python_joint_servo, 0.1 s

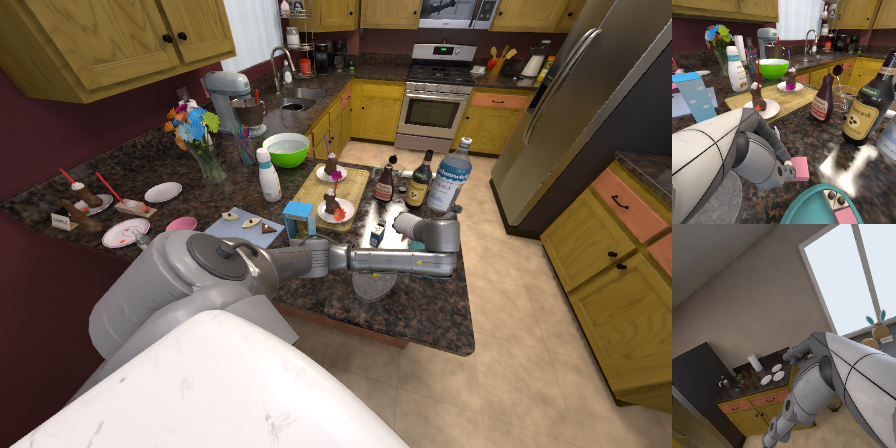R joints 15 100 48 132 -112 100 -52, 443 -395 667, 89 20 -42, 27 -95 13, 104, tips 9 -10 133, 25 112 135, 7 113 135, -11 113 131. L joints 35 25 -47 98 -7 -114 146, 674 232 139, 56 3 -83, 4 -100 0, 0, tips 16 -38 134, 17 -61 136, 7 -47 74, -11 -44 65. Torso joints 914. Base. Head 43 45. Camera 114 54 700, 51 48 -71, 69 -73 0
right.servo_j([0.260, 1.741, 0.831, 2.306, -1.956, 1.751, -0.906])
right.gripper.move(0.104)
right.move_thumb(0.009, -0.010, 0.133)
right.move_index(0.025, 0.112, 0.135)
right.move_middle(0.007, 0.113, 0.135)
right.move_ring(-0.011, 0.113, 0.131)
left.servo_j([0.611, 0.432, -0.817, 1.708, -0.114, -1.992, 2.542])
left.gripper.move(0.000)
left.move_thumb(0.016, -0.038, 0.134)
left.move_index(0.017, -0.061, 0.136)
left.move_middle(0.007, -0.047, 0.074)
left.move_ring(-0.011, -0.044, 0.065)
torso.move(0.914)
base.move(0.000, 0.000, 0.000)
head.move(0.757, 0.792)

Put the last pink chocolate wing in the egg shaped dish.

right.servo_j([0.261, 1.739, 0.833, 2.307, -1.955, 1.752, -0.907])
left.servo_j([0.648, 0.225, -0.729, 1.396, -0.242, -1.960, 2.603])
left.move_thumb(0.015, -0.043, 0.133)
left.move_index(0.018, -0.056, 0.134)
left.move_ring(-0.011, -0.044, 0.066)
head.move(0.756, 0.792)
